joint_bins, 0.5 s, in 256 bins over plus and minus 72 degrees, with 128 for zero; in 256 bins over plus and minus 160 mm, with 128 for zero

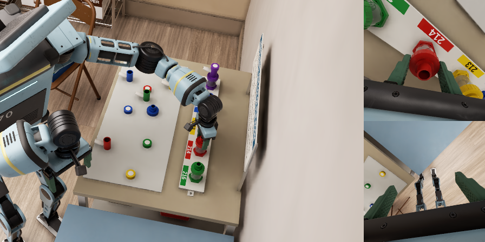R joints 124 15 -75 76 -78 112 -114, 495 -62 426, 0 0 -100, 0 -100 0, 110. L joints 80 58 -67 61 78 -83 -118, 528 539 84, 0 0 -100, -87 50 0, 51. Torso joints 474. Base. Camera 1117 -453 1534, -38 53 -76, 73 68 11

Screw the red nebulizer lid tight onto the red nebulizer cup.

128 128 128 128 128 128 128 255 131 128 123 127 131 129 62 102 128 128 128 128
